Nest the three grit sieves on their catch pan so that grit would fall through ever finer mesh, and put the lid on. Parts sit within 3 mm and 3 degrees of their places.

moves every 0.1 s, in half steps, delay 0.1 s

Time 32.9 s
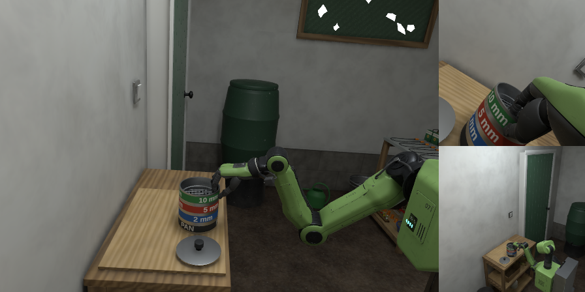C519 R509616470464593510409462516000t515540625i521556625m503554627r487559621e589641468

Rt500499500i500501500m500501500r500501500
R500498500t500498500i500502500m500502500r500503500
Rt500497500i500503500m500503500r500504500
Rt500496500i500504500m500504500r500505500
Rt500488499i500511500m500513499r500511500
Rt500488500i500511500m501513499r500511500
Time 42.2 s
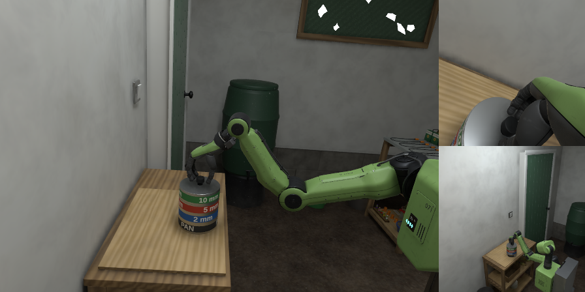C519 R493606476498600498404498529044t515518624i521576626m504576625r488574621e568610468

R500490500t500493500i500507500m500507500r500509500
R500476498t500487500i500513500m500513500r500514500
R500452498501498506500
R502432498504496513500
R510424496508494521500
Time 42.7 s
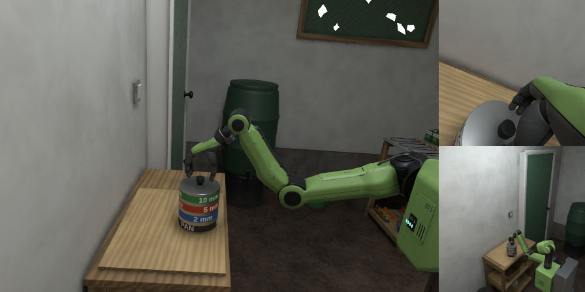C519 R493599476495600499404496528067t515506624i521588626m504588626r488589621e566606468

R517426495510492525500
R529438491510494525500
R540450487508496525500
R542468487507496519500
R535480488504498512500
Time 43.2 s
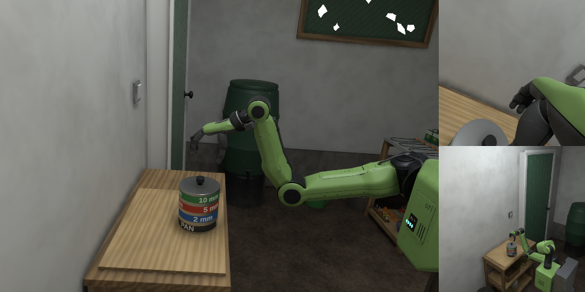C519 R500582474472596507407471522070t515504624i521589626m504589625r488590621e567608468

R521492492501498504500
hold
R502500498500500500500
hold
hold
